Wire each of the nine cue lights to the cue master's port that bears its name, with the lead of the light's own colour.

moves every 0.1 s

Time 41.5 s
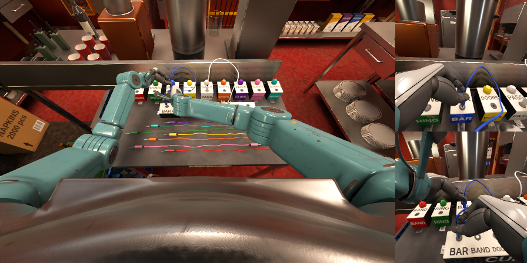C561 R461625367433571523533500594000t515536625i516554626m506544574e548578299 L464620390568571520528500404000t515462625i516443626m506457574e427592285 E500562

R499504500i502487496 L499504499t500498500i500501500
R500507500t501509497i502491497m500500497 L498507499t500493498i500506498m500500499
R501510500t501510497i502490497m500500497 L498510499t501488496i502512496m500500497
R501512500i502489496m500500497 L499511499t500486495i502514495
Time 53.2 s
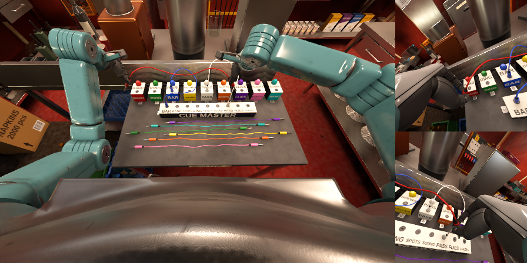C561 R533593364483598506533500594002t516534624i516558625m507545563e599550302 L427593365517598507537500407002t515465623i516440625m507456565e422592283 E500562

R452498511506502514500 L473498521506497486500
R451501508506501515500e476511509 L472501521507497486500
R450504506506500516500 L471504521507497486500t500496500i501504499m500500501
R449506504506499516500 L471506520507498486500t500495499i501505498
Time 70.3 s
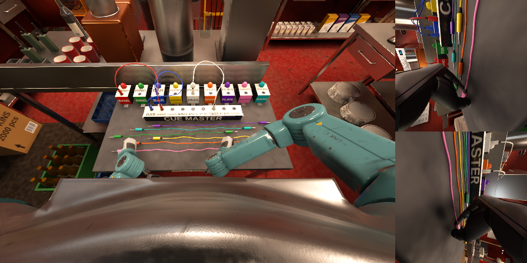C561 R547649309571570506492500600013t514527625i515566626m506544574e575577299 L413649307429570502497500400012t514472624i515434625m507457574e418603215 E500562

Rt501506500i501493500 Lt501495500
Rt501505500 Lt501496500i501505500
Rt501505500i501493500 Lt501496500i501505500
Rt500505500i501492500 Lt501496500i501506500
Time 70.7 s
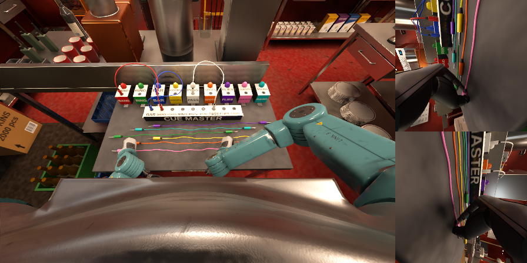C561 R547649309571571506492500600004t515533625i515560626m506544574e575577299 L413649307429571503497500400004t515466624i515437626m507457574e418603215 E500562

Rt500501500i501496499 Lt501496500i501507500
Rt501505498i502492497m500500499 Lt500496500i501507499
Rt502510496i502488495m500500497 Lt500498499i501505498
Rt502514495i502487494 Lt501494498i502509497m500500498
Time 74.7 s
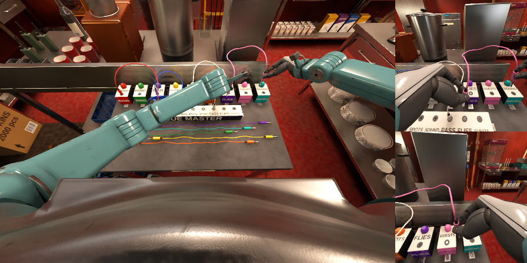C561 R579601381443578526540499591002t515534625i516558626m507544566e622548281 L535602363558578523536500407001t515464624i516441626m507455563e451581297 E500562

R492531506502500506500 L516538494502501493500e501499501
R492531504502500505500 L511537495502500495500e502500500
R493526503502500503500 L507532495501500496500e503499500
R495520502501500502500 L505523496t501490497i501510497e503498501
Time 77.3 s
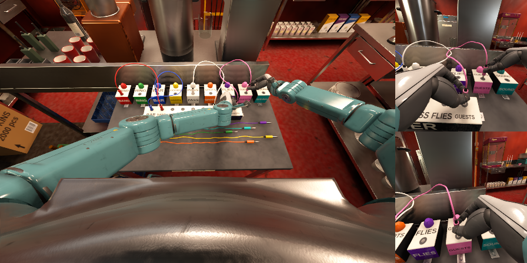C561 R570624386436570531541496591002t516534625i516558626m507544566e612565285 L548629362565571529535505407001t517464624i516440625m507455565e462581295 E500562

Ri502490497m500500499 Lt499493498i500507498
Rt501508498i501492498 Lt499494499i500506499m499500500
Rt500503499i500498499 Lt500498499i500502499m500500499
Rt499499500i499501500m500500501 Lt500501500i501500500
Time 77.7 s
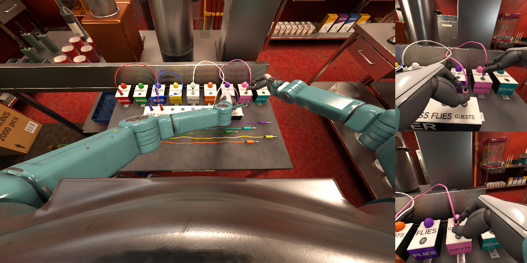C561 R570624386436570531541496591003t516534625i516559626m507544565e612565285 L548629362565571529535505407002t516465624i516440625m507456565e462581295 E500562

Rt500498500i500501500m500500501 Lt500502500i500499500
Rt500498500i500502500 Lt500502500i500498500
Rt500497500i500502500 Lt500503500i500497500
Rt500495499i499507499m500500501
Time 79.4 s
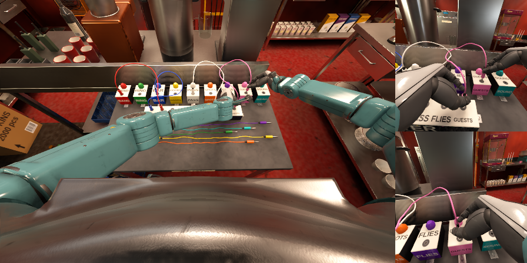C561 R569620386436571529541500591006t515532625i515562626m507543574e613561287 L548625363566571525536500407006t515469624i515439626m507457574e461579296 E500562

Rt500506500i501494500 Lt500496500i501506500
Rt500505500i501494500 Lt500496500i501506500
Rt500505500i501494500 Li500506500
Rt500502499i500498499 Lt499496500i500506499
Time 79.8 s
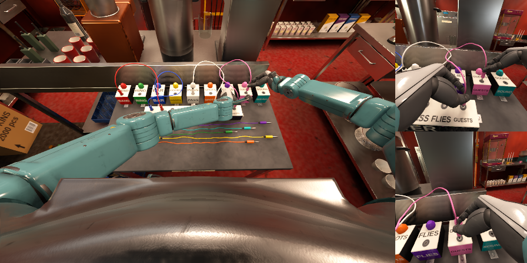C561 R569620386436571529541500591000t515537625i516557626m507543574e613561287 L548625363566571525536500407000t516465624i516445626m507457574e461579296 E500562

Rt500506498i500495498 Lt499499500i500504499
Rt500509496i501492496m500500497 Lt500495498i501506497m500500498
Rt501509497 Lt501489497i502512496m500500497
Ri502491497m500500497 Lt501488496i502513495m500500497
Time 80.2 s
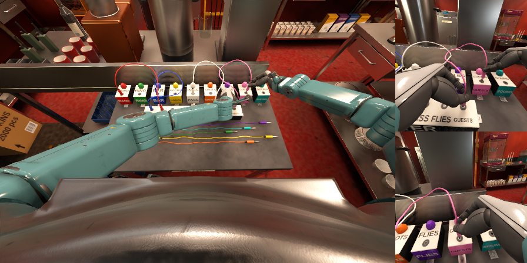C561 R569620386436571529541500591000t515538624i516556625m507543571e613561287 L548625363566571525536500407000t515464624i516447626m507457573e461579296 E500562

Rm500500497 Lm500500497
R500499500m500500497 Lt501488496m500500497
Rt500505499i500495499m500500497 L500499500m500500497
Rm500500497 Li502513495m500500497
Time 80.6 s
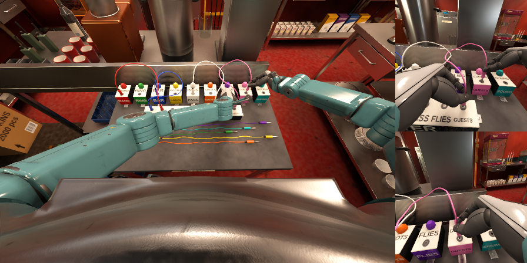C561 R569620386436571529541500591000t515538624i517556626m507543568e613561287 L548625363566571525536500407000t515464624i516448626m507457569e461579296 E500562

R500500500 L500500500t501487496m500500497e500497502
R500502500i501494498m500501498 L500502500m500500497
R500505500 L500505500m500500497
R500508499 L500508499
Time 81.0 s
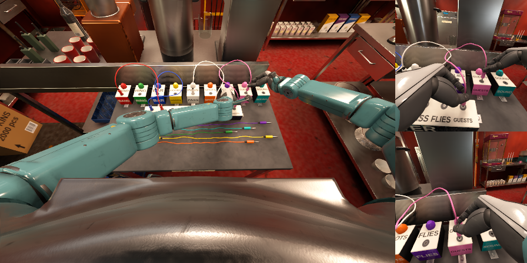C561 R569621386436571529541500591000t515538625i516556626m507544566e613561287 L548626363566570526535501407000t515464624i516448626m507457565e461579296 E500562

R500511499t500507498 L499511499499500500500m500499498
R501513499t500508497i501493497 L498512500
R500513499t499509497i501492497m500500499 L498512500
R500513498t499510497i501491497m500500498 L498514499
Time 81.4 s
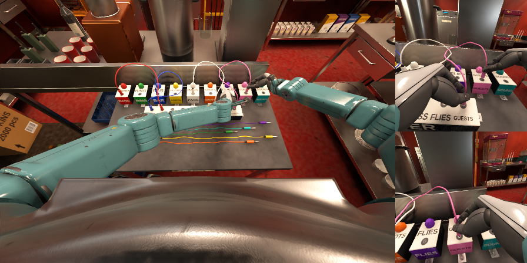C561 R569623386435570529541499591000t517538624i516555625m507545565e612563287 L548628363567570525535500406000t517464624i516447626m507456564e462579296 E500562

Rt499511496i502490496 L498513499
Rt499512496i502489496
hold
Rt499512496
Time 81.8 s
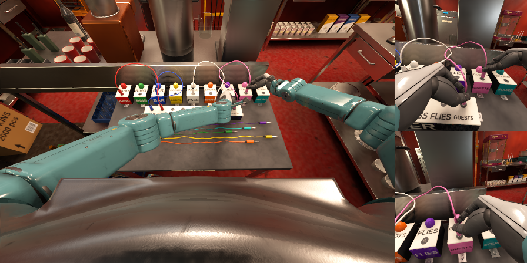C561 R569624386435570530541499591000t518538624i517555625m507545564e612563287 L548629363567570526535501406000t517464624i516447626m507456564e462580296 E500562

Rm500501499
hold
R500513499 L498511499
R500515499 L498514499
R500518498 L498516499
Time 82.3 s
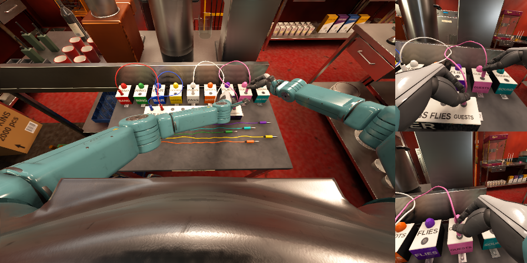C561 R569624387435570530541498591000t518538624i517555625m507546563e612563288 L548630363567570526535501406000t517464624i516447626m507456564e463580295 E500562

R500521498 L498517499
L498515499
hold
hold
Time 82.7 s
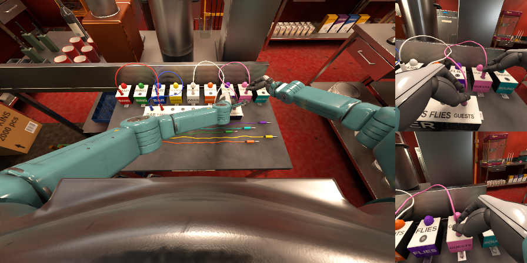C561 R569626386435570530541499591000t518538624i517555625m507546563e611564288 L548631363567570526535501406000t518464624i516447626m507456564e463580295 E500562

R500507499i501489496 L498508499m500499499
R502501499t498508497i500493497m500499501 L498503498t498492497i502509497m500500501
R506495497t498499499i499502499m500497504 L494496497t498500499i500498499m500500502
R511487495t498491500i499509500m499498509 L489488495t498508500i499489499m500503508e480499508
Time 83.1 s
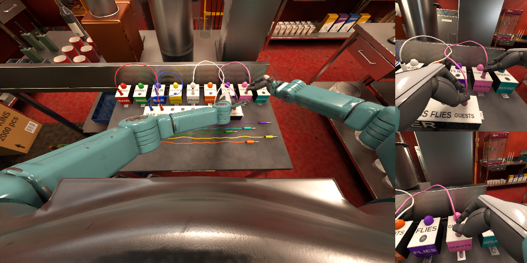C561 R570625385436571529540500591000t517537624i516556625m507544564e612563286 L547630362566571525535500406000t517463624i517446626m507456564e461581294 E500562

R518476491499500499500t499489500i499510500m500499506 L483479490499500502500t498510500i498487499m500500508e472497511
R519470488498498497500i499509501m500500504e520469491 L480474486499502504500m500500507e468495511
R520465485497496493500m500500502e521462490 L478472481498504507500i499495500e468492511
R519463482496494490500t500499500m500500502e520463486 L478471476496505510500t500501500e471488512
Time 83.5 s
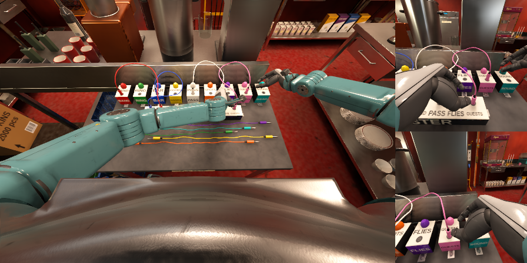C561 R577615382438574526539500592012t515528624i515566625m507543571e620551282 L540621358564573523534501406012t515472624i515434625m507456573e448579299 E500562

R515467478495493488500m500500502e517470484 L474474474496505512500m500500501e473485512
R509473476495493488500m500500502 L469478476496506513500
R501484476496493488500 L462485481496506514500
R495494475496493488500m500501502 L456492485496505513500
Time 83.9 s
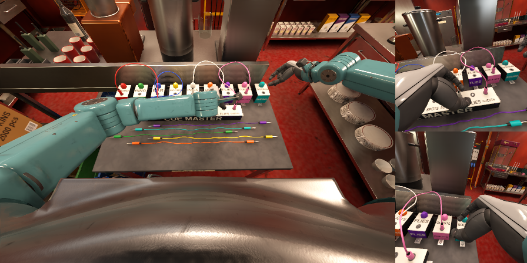C561 R583602370452586515529500596013t516527624i515567625m507543573e627541275 L525611346549586514526501403013t515473624i515434625m507456574e435573304 E500562

R491501474496493488500 L452496489496505512500e462486502
R489505474497494488500 L449498490497505512500e460484500
R489506473498494489500 L448500491497505512500e460485497
R488507473498494489500 L449500491497505512500e461486494
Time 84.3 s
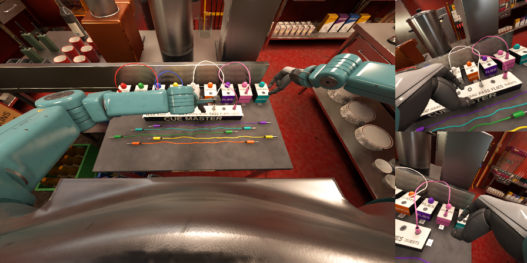C561 R579604358467594507520499598013t516527624i515567625m507544575e629540271 L503610341534594507519500402013t515473624i515434625m507456574e418567303 E500562

R488507473497494488500 L449499491498505512500e462485491
R488507473497494488500 L449500490498505513500e463485489
R488507473498494489500 L449501490498505513500e465485487
R488509474499494489500 L450503491498504512500e467486484
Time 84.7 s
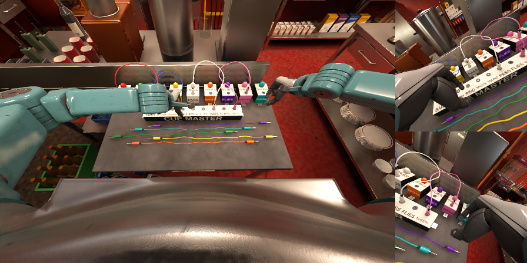C561 R575607346483599502511500599013t516527624i515567625m507544575e630540270 L481610336517599503511501401013t515473624i515434625m507456574e402560298 E500562

R489512476499495488500 L452505491498504512500e469488482
R489514478499495488500 L454509490498504512500e472490481
R489516480499496488500 L455512490499503512500e475492481
R489518482499496488500 L456515491499503512500e477494480
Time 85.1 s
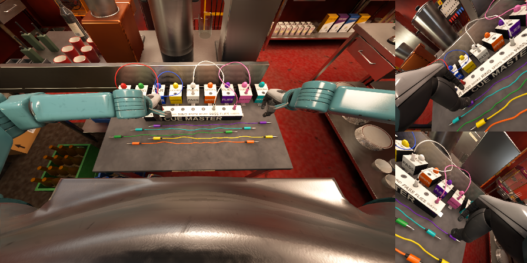C561 R571613337501600501504499600013t516527624i515567625m507544575e628542273 L459614332500600500506500400012t515473624i515434625m507456574e390556290 E500562

R489520484499497489500 L458518490499503512500e481496481
R490523486499497488500 L459521490500502512500
R490525488500497488500 L461524490500502512500
R490526490500498489500e481515522 L463526491500502512500
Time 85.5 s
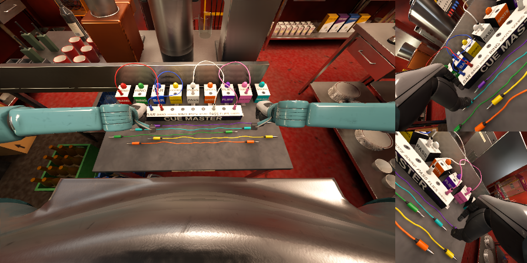C561 R567622330519598500499500600013t515527624i515567625m507544575e622548281 L441622328482598500502500400012t515473624i515434625m507456574e382555281 E500562

R491524491500499490500 L467525491500502511500
R492521493500499491500 L473521493500501509500
R495516495500499493500 L481516495500501507500
R497511497500499495500 L488511497500501505500
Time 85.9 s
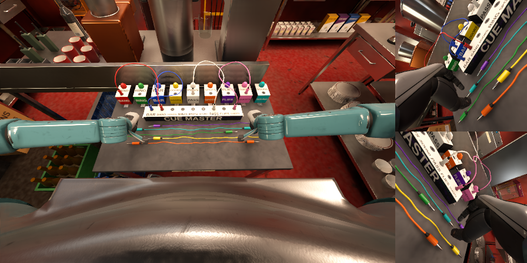C561 R564631327532595501497500600013t516527624i515567625m507544575e615554288 L428631325469595501499500400012t515473624i515434625m507456574e379557277 E500562

R499507499 L495507498
R499504499500500499500 L499504499500500501500
R500502500
hold
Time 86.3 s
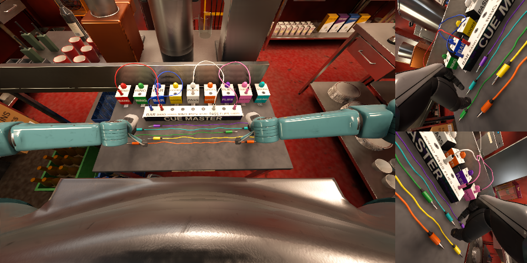C561 R564633327534594501497500600013t516527624i515567625m507544575e613556289 L427633324466594501499500400013t515473624i515434625m507456574e379558276 E500562

hold
hold
R499507494500499493500 L501507496500500507500
R498513488500498486500 L503513490500501514500e517514516
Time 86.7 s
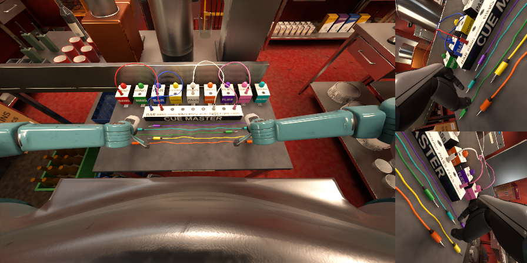C561 R564635325540591501496500600013t515527624i515567625m507544575e612557290 L427635323460592501499500400013t515473624i515434625m507456574e381559278 E500562

R497516487501498484500 L504516488500501516500
R497516487501498484500 L503515489500501516500
R498517488501499485500 L503517489500501515500
R498517490501499486500e473518509 L503518491500501514500
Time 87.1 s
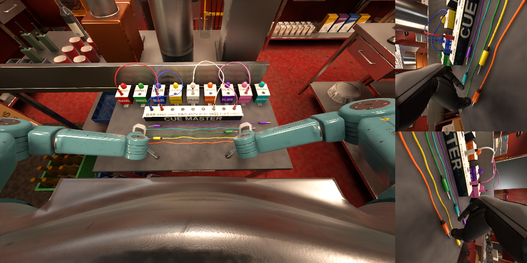C561 R564642320560580504494500600013t515527624i515567625m507544575e601566294 L428642318440580502497500400013t515473624i515434625m507456574e390568284 E500562

R498518493501499487500 L503518494501501514500
R498518496501499488500 L502518496501501512500
R499514498500500493500 L501514498500500507500
R499510499 L500510499
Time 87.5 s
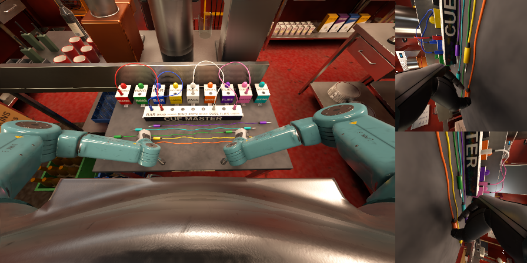C561 R563647318571571505493500600013t515527624i515567625m507544575e592572296 L428648317429571503496500400013t515473624i515434625m507456574e398575286 E500562

R499507500500500500500 L500507500
R500506500 L500506500
hold
R500502500
Lt502495499i501504499m499500499
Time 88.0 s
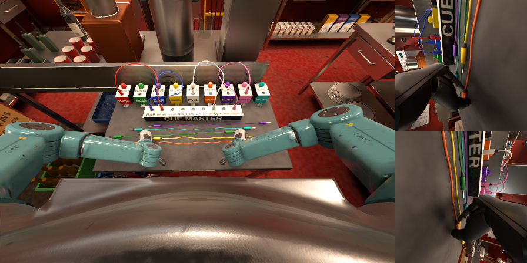C561 R563650319571570505493500600013t514527624i515566625m507544575e591574296 L428650317429571503497500400012t514473624i515434625m507456574e399576286 E500562

Lt502491498i502509498m500500497
Rt501502500i500498500 Lt502489498i502511498
R501501500t501505500i500495500 L500502500m500500497
R501500500 L500501499t501494499m500500497
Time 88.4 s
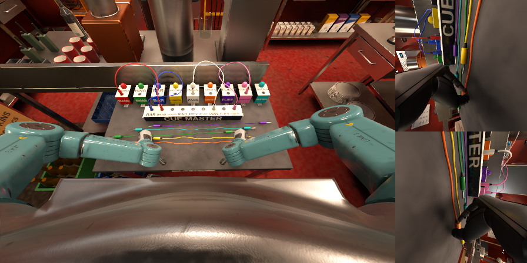C561 R563650319571571505493500600011t514528624i515566626m507544575e591574296 L428649317429571503497501400002t515465623i516439624m507456571e399576286 E500562

Rt501505500i501494500 Lt501494499i501507498m500500497
Rt501504500i501494500 L500501499i501508498m500500497
Rt501504500i501494500 Lt501494498m500500497
Rt500504500i501493500 Lt501493498i501509498m500500497
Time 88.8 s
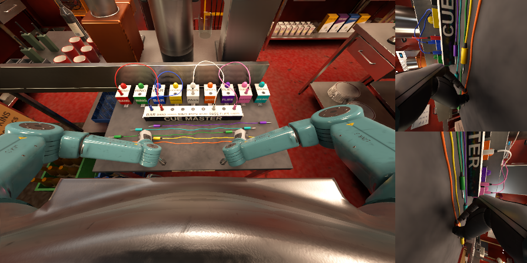C561 R563649319571571505493500600003t515534624i515561626m507544575e591574296 L428649317429571503496500400001t515464623i516440624m507456566e399576286 E500562

Rt500502500i501495499 Lm500500497
Rt500503499i501493498m500500499 Lm500500497
Rt501508497i502489496m500500497
Rt501512496i502487495
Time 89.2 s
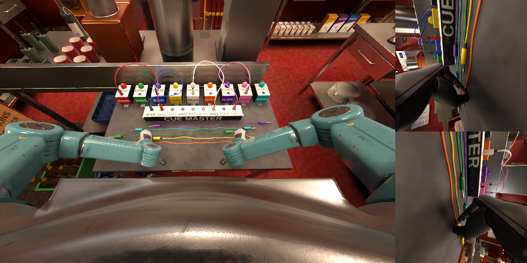C561 R563649319571571505493500600002t515534624i516558626m507544573e591574296 L428649317429571503496501400001t515464623i516440625m507456563e399576286 E500562

R500499499m500500497 L499500499
R500490499499500502500t501512496i502487495m500500497 L500491498499500498500e495492502
R499478500500500504500t501511497i502489497m500500497 L501479499500500496500e489486503
R499467504500502507500t501506498i501493498m500500497 L502466505500498492500t501495499i501505499m500499499e484480501
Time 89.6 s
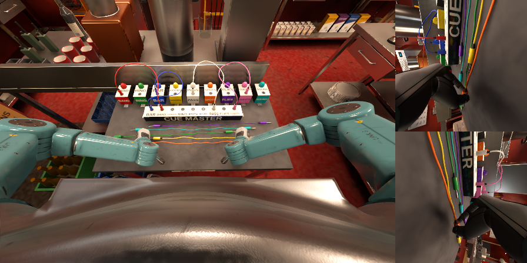C561 R563643318568574505493500600002t515534624i516558626m507544569e594571296 L428643317433574503497500400001t515465623i516441625m507456563e397573286 E500562

R500460511499504510500m500500497 L503459511500496489500t500496499m500499500e481476500
R502456522499507513500t501508498m500500497 L502456521500494488500t500494499e482473501
R504456529500509514500t501510497i501491497m500500497 L502457528500492487500t500493498i501507498e486474502
R504457532500509514500t501509498i501493498m500500497 L503458532501491486500t501494498i501506498
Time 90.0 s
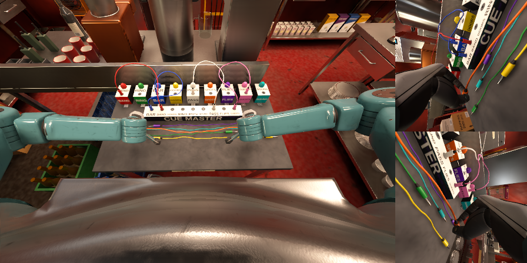C561 R563625328552585498504500600002t515534624i516558626m507544566e604558296 L430625326448585497507500400001t515465624i516440625m507455563e389562287 E500562

R502460532501509514500t501506498i501494498e516471498 L504459532501491485500t500498499i500503499
R500462530502508515500m499500500e513476497 L505462530502491485500m500500502
R499465529502508515500e512481495 L507465529502492485500
R499468528502508515500m500500501 L510468528503492485500t500496499
